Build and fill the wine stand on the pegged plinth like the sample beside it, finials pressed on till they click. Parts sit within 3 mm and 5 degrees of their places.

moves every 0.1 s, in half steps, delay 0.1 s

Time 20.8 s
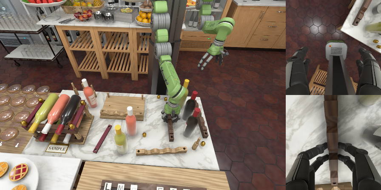C547 R542691381500600500600500495020t518481645i518517645m482518645r482482645e530613456 L613640456500600500407500463126t518574647i518426647m482426647r482574647e615599530

Rt500517493i500476490m500477490r500524490
Rt500529486i500461478m500461478r500539478
Rt500530483i500459473m500459473r500542473
Rt500529484i500460474m500460474r500541474
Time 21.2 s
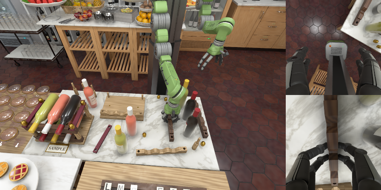C547 R542691381500600500600500495018t518482645i518516645m482517645r482483645e530613456 L613640456500600500407500463126t518574647i518426647m482426647r482574647e615599530

hold
Rm500460475
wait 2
R500486502
R497472505
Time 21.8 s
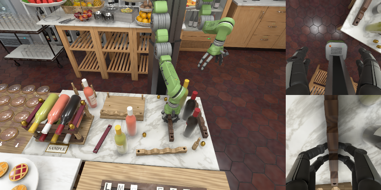C547 R542691381500600500600500495017t519483645i518516645m482517645r482483645e530613456 L613640456500600500407500463126t518574647i518426647m482426647r482574647e615599530

R486452512500508500500
R474438519500518500500
R456438532500530500500
R442446540500536500500
